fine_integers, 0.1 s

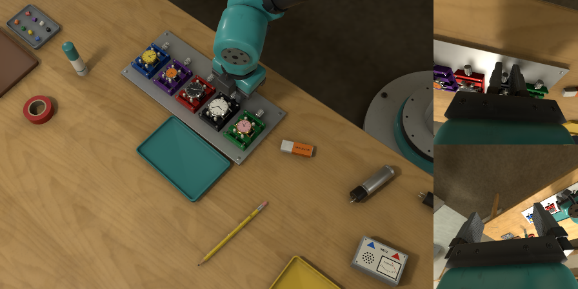R 577 -305 1120, 0 0 -100, 0 100 0, 94. L 748 -12 826, 4 -8 -100, -46 88 -9, 17. Camera 908 502 1699, -8 -43 -90, -93 36 -9
57653,-30549,112037,5,31416,7,9400,74782,-1210,82586,-7465,30268,-1374,1680

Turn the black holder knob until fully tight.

57652,-30525,112034,2,31416,0,9400,74682,-1052,82658,-7285,29546,-4236,880
